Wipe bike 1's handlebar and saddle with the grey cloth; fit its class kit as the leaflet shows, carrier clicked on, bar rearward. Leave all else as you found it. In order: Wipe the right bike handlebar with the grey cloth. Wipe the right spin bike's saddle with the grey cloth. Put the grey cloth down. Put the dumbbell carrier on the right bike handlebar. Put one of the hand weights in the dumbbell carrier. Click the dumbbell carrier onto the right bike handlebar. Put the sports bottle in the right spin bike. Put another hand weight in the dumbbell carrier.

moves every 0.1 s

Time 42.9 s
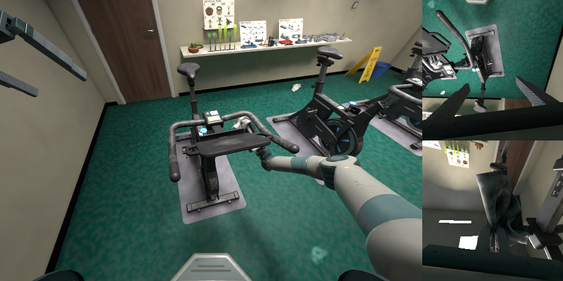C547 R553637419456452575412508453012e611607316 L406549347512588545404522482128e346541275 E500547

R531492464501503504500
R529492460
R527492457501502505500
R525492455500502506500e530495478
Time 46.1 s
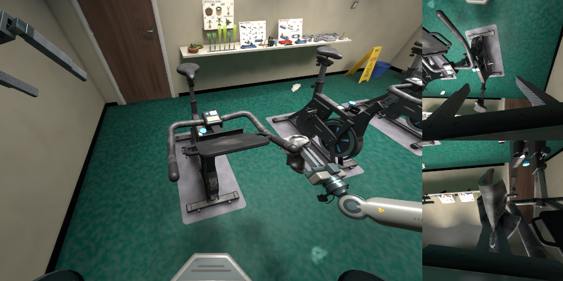C547 R599622362475504597405481476011e669567256 L405549347512588545404522482128e345541276 E500547

R512494518479496482500
R508492514482497485500
R505491509484497486500
R502489505486497488500
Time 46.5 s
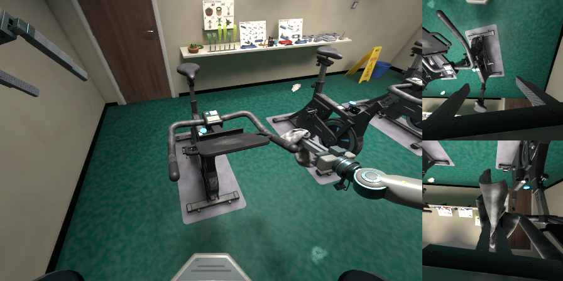C547 R602620368475530592403493476011e670560251 L405549348512589545404522482128e345541276 E500547

R500489501487496489500
R499488499487496490500
R497488498487496490500
R495486494486496490500
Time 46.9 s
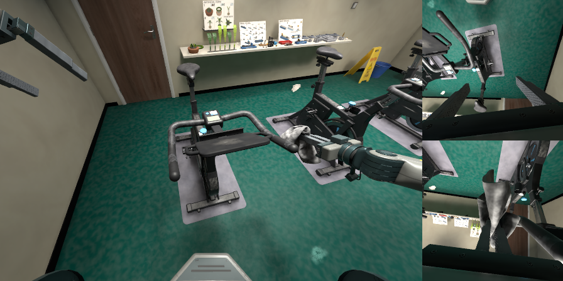C547 R602616369476546585404500472011e671557250 L405549348512588545404522482128e345541276 E500547

R491484490485495490500
R489481486483494489500
R484476480480493488500
R481472474477492487500e495481530 Le501500501
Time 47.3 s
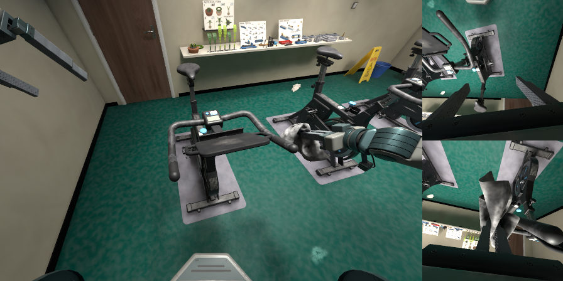C547 R599610366478563574406506467011e670554253 L405549348512588545404522482128e345541276 E500547

R478469470475491485500
R478468468474491484500
R477471468473491484500
R477477469474491484500
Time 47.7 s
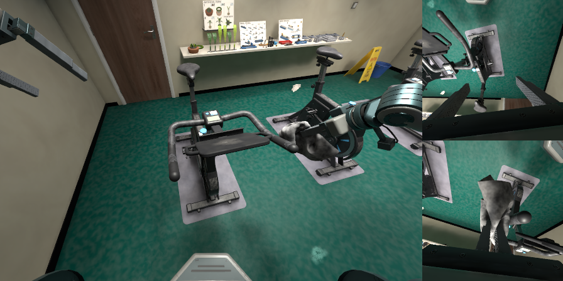C547 R592600356484584551411510456011e667546266 L405549348512588545404522482128e345541276 E500547

R474487471476492483500
R472496473479492481500
R469507475482493480500
R469513477484493481500e455473568
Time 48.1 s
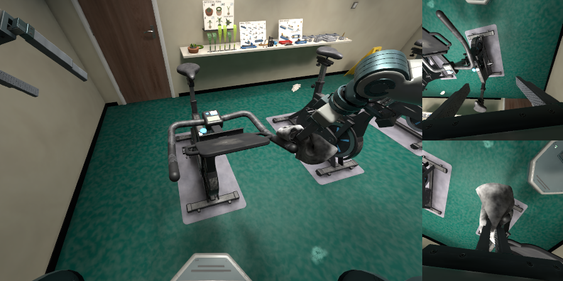C547 R583598347498596528417514445011e658536287 L405549348512588545404522482128e345541276 E500547

R477513484488495486500e464482551
R487507490
hold
hold
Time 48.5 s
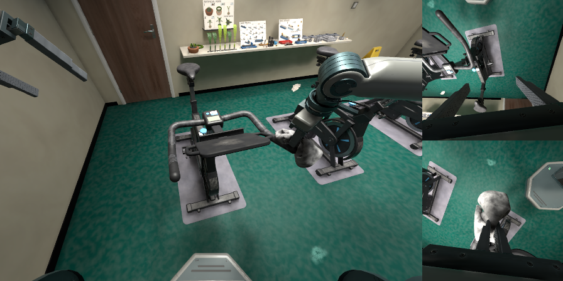C547 R578601343510598518422519441011e650531298 L405549347512588545404522482128e345541275 E500547

hold
hold
hold
hold
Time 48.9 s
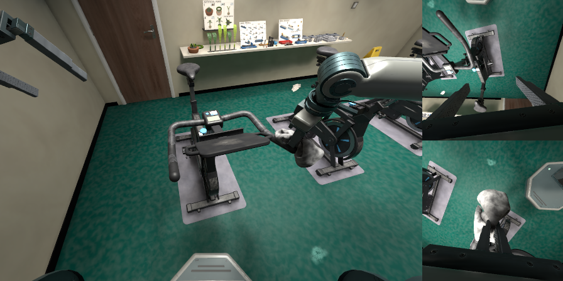C547 R577601343510598518422519441011e649531299 L405549347512588545404522482128e345541275 E500547

R496508514
R492516529
R489523542
R488527548
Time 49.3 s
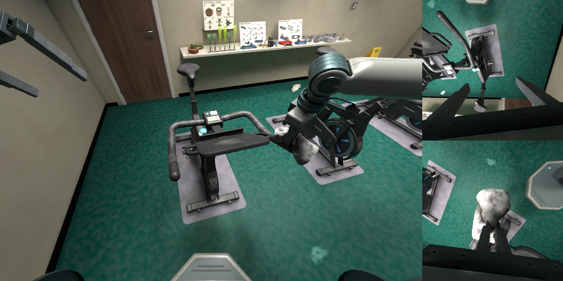C547 R575604351510598517422518440011e646533305 L405549348512588545404522482128e345541276 E500547

R489528550e477511528
R491527549
R492526549503498502500
R491526549505497503500
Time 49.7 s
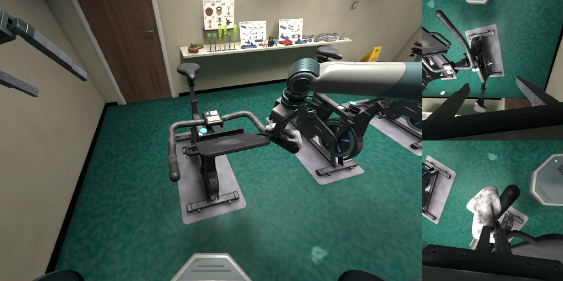C547 R572613367509598516422517440011e638536313 L405549347512588545404522482128e345541275 E500547

R488526548507497504500
R483526547507497505500
R476522545508496505500
R471518545508496505500e476514521
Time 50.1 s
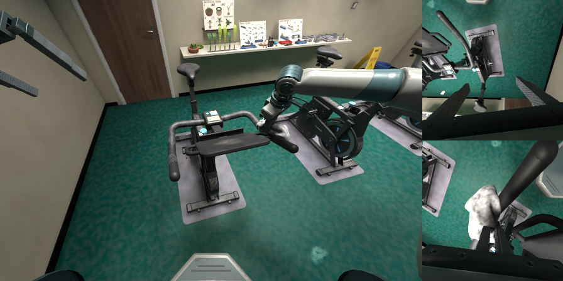C547 R566621382504597523423518439011e632542319 L405549347512588545404522482128e345541276 E500547

R472514544507496505500e476512520
R476510544506497506500e477511518
R480507544505499506500
R483505545505502506500
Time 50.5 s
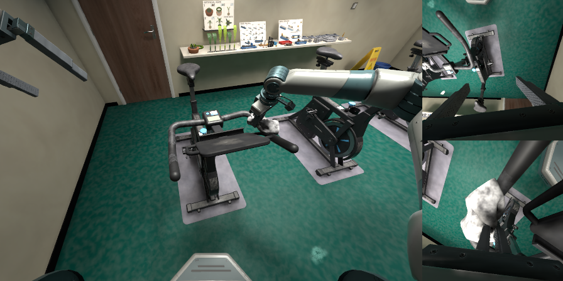C547 R557623396499596528423517438011e625545326 L405549348512588545404522482128e345541276 E500547

R486504546504505506500
R487503544503507507500
R490504537502511508500
R491505528502513508500
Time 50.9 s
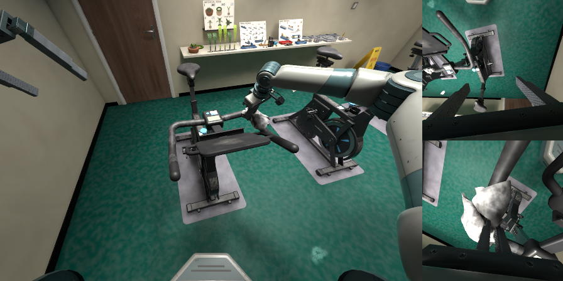C547 R552624409494595530418513444011e617548331 L405549348512588545404522482128e345541276 E500547

R488507519502514508500
R482507512503513508500e486507508
R472507505503511507500
R464506499503508506500
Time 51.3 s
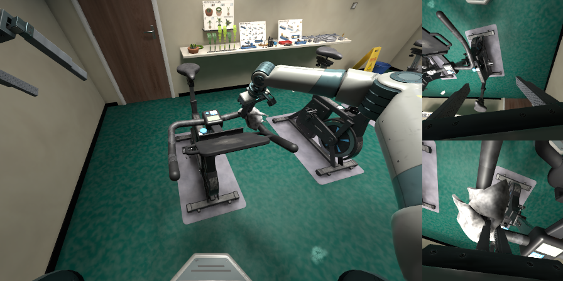C547 R546625413493594533410508458011e612549334 L405548348512588545404522482128e345541277 E500547

R456504494502505505500
R451503490502503505500
R449503489502503505500
R451502488502503505500e477503510
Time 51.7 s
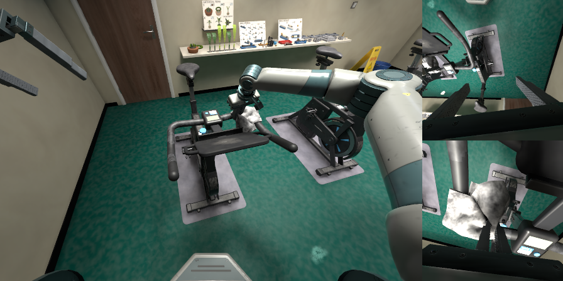C547 R534625410494594535407507465011e605549336 L405548348512588545404522482128e344541276 E500547

R461501492
R473499496
R484490498
R489479500500498504500
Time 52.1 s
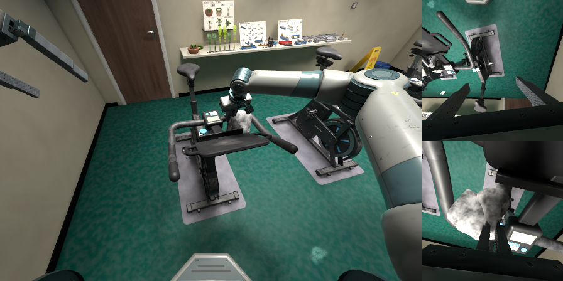C547 R526625407493593536406506467011e602549338 L405549348512588545404522482128e344542276 E500547

R490477510496498502500
R492482520490500499500
R492490527486501497500
R492494531485501496500
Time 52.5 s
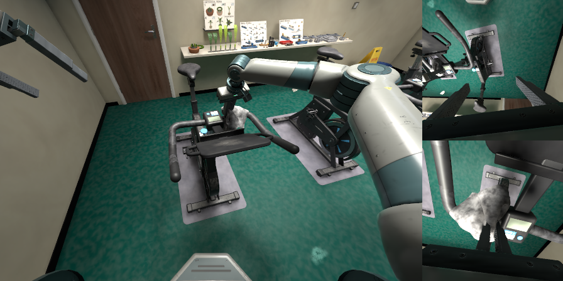C547 R524620410492595529406503465011e595547340 L405550347512588545404522482128e345541275 E500547

R492498529486500496500
R493499524488500497500
R494500520490501497500
R497507512493501498500
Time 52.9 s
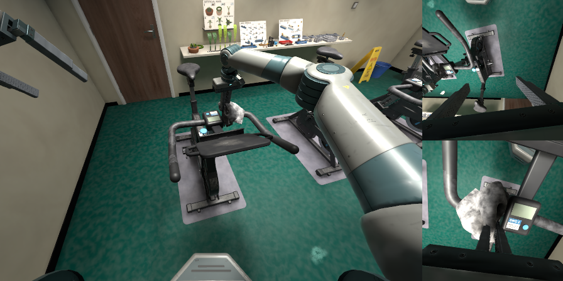C547 R521619420497599511406501465011e573549343 L406550347512588545404522482128e345541275 E500547

R500519501
R502522495
R503515495500500500500
hold
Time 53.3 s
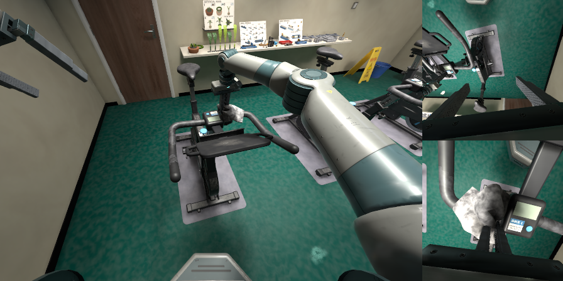C547 R520625421498600507406501465011e568552344 L406549347512588545404522482128e345541275 E500547

R502504497
hold
hold
hold
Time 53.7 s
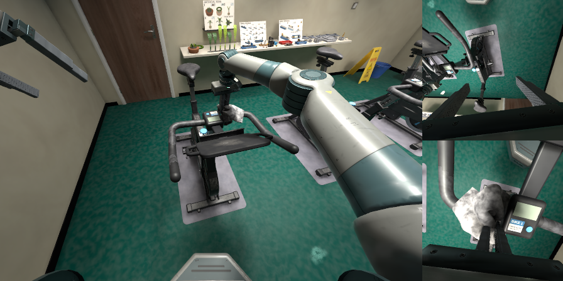C547 R520625421498600507407501465011e568552344 L406550347512588545404522482128e345541275 E500547

hold
hold
R515504502499499501500
R527504507499498502500
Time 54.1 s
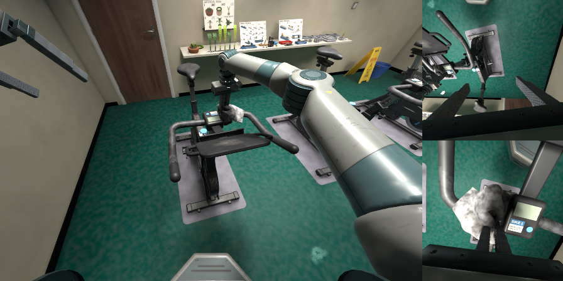C547 R521625421498600507407501464011e568553344 L406550347512588545404522482128e345541275 E500547

R539505511498497502500
R544504513499497502500
R545503514499496501500
R545503513499496501500
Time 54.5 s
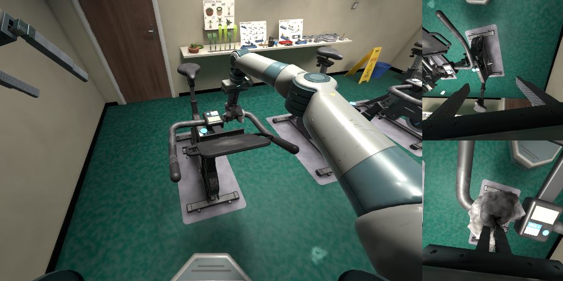C547 R533626426495600505408497461011e571554344 L406549347512588545404522482128e346541275 E500547

R545503512500496502500
R545503511501496503500
R547503509503496504500
R548503506503496505500
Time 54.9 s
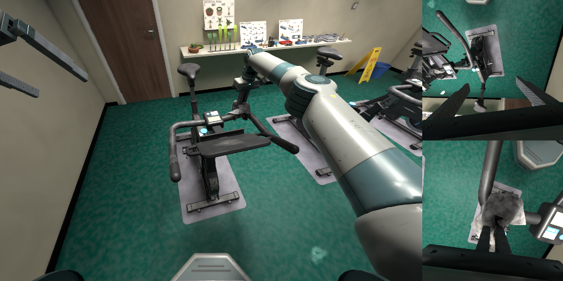C547 R546626431490599505410494457011e573556344 L406550347512588545404522482128e346541275 E500547

R548503499504496506500e547502495
R546503491504496506500
R541503481504496506500
R535502473503496507500
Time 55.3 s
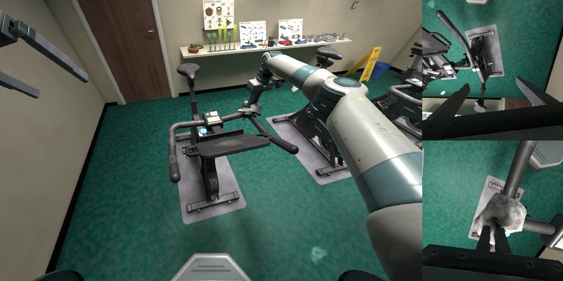C547 R559627430484598510412491453011e592556340 L406550347512588545404522482128e345542274 E500547

R528502466503497508500
R522502462504497509500e568508472
R518502460505496511500e567507466
R515502459506495513500e563511463
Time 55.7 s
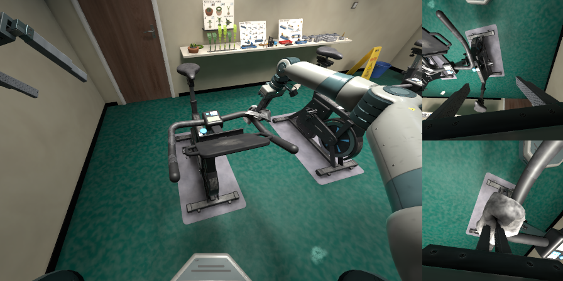C547 R567627419476596515415486450011e616557330 L405549347512588545404522482128e345541275 E500547

R514501459506495515500
R513500459506496515500
R513500459503499511500
R514500458499503507500
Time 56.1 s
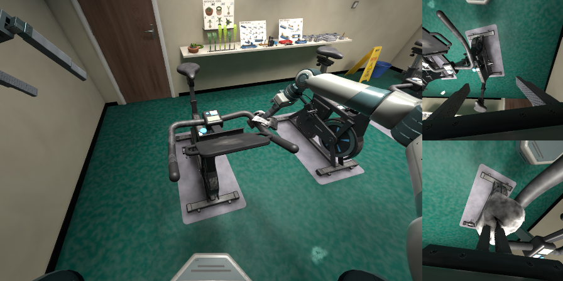C547 R572628406462590520419478446011e636561316 L405548347512588545404522482128e345541275 E500547

R515500455495506504500
R516501451492508503500
R516499448490509502500e527495469
R515495446489510502500e525491470
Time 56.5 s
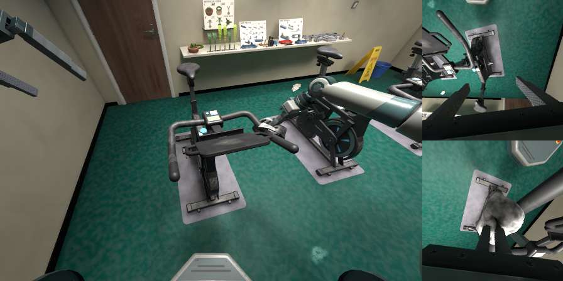C547 R577628391461590518415472454011e646561305 L405549347512588545404522482128e345541275 E500547

R514488447489510502500
R512483448490511502500
R511478450491510501500
R511475451492509501500
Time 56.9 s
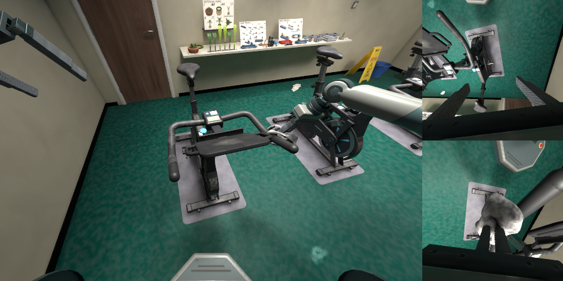C547 R581625377461591514412468466011e655557294 L405549347512588545404522482128e345541275 E500547

R510474452493506501500
R510473452
R511473453
R511474453
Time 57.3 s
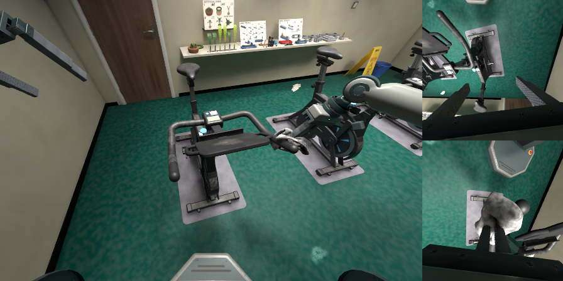C547 R585615359462592511410466474011e661554283 L405549347512588545404522482128e345541275 E500547

R511474452499501501500
R510475455
R507482468
R502487483499500499500
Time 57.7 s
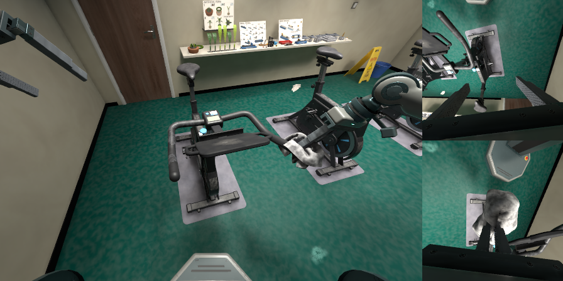C547 R589607345462592511410465475011e666552270 L405549347512588545404522482128e345541276 E500547

R495475497500500495500e496489511
R489457506501500490500e490481528
R485441510502500487500e483473541
R483435510502500485500e478468547
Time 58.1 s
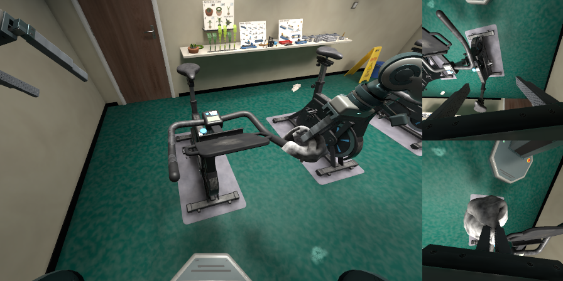C547 R586596346469594512407473474011e664547276 L405549348512589545404522482128e345541275 E500547

R482435509502500484500e473462549
R480438508503501484500
R475444506503501485500
R468452502503501486500
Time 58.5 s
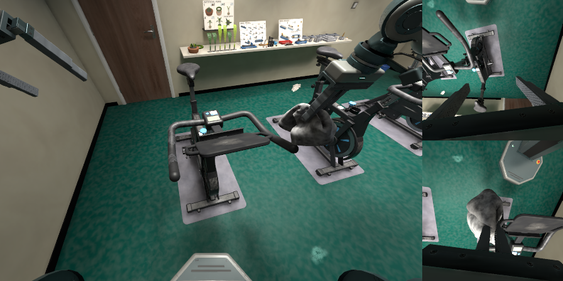C547 R580575349486598514404490474011e655535291 L405549347512588545404522482128e345541275 E500547

R459462498501501490500
R451471494501502495500
R443481490500503499500
R438488487500504500500e458474535
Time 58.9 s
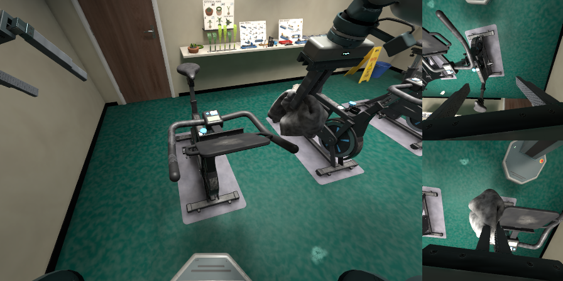C547 R564564348494599516403498476011e643524304 L405549347512588545404522482128e345541275 E500547

R434494485499504501500e454474535
R432496484
R431497483500503501500
R431498483500504502500
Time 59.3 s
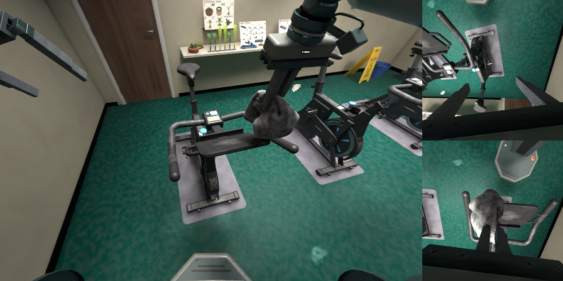C547 R542563343494599515402497479011e627515316 L405549347512588545404522482128e345541275 E500547

R431498483500504502500
R431497483500504502500
R431497483500504502500
R431498483499504502500
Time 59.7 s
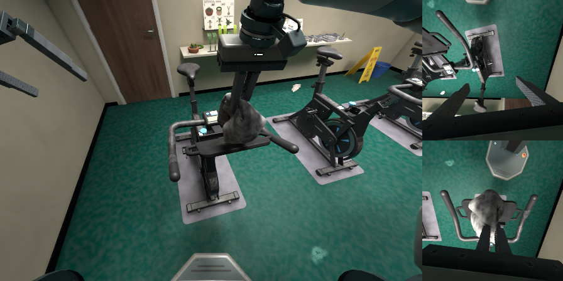C547 R521562338493599515402496483011e607509325 L405549347512588545404522482128e345541275 E500547

R433499483499504502500e433481515
R435502483500504502500e434483511
R441508483500504502500e439489509
R449515482500504502500e446497509
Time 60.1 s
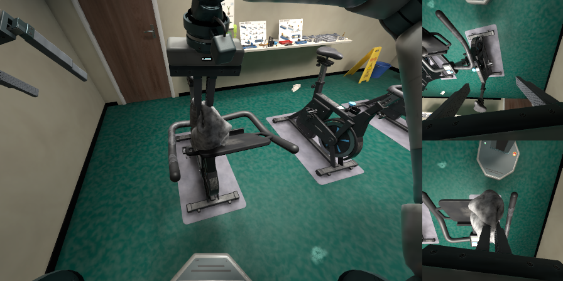C547 R496563332493599515401495487011e586503330 L406549347512588545404522482128e346541275 E500547

R460521482499505503500e459505509
R470526483498506505500e470511509
R479530483497506506500e480516509
R484534483497506506500e487519510
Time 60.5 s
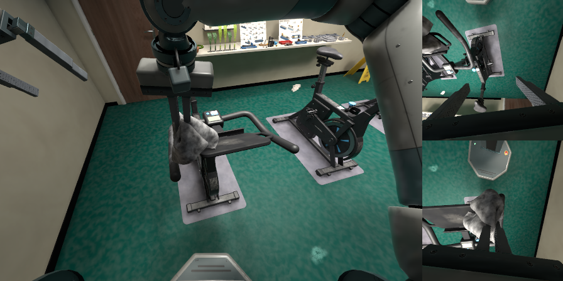C547 R484571327490599514401491493011e575505333 L406549347512588545404522482128e346541276 E500547

R488539483497506506500e488522510
R491543482497506506500e490526511
R493545482496506506500e493528511
R495546482496506506500e493531511
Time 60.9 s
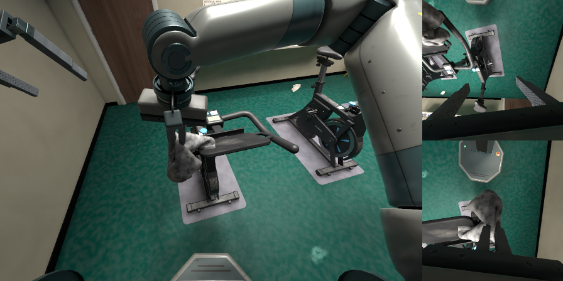C547 R480585322485598511401485500010e572512336 L406549347512588545404522482128e346541276 E500547

R495546482496506506500e493532511
R496544483497506505500e492531510
R497531487498505504500e494523507
Re496513504
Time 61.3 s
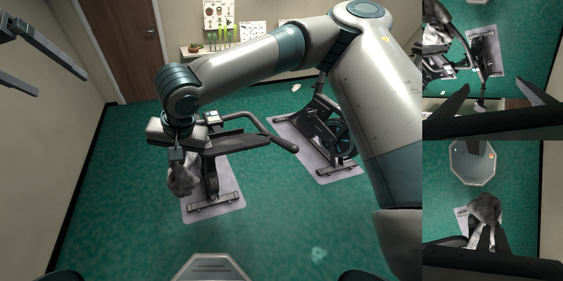C547 R478600317481598509402480507010e570521339 L406549347512588545404522482128e346541275 E500547

hold
hold
hold
hold
